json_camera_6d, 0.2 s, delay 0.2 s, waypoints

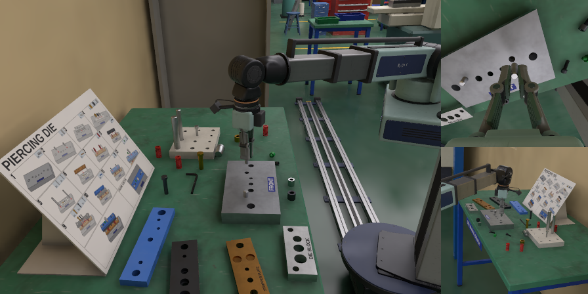R 73 16 961, 4 88 47, 45 -43 78, 11. Base. Camera 556, -4 -89 -46
{"arm": {"position": [0.073, 0.016, 0.961], "rotation": [-0.891, -0.179, 0.418, 0.453, -0.433, 0.779], "gripper": 0.011}, "base": [0.000, 0.000, 0.000]}

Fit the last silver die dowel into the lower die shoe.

{"arm": {"position": [0.073, 0.034, 0.965], "rotation": [-0.890, -0.179, 0.419, 0.454, -0.434, 0.778], "gripper": 0.007}, "base": [0.000, 0.000, 0.000]}
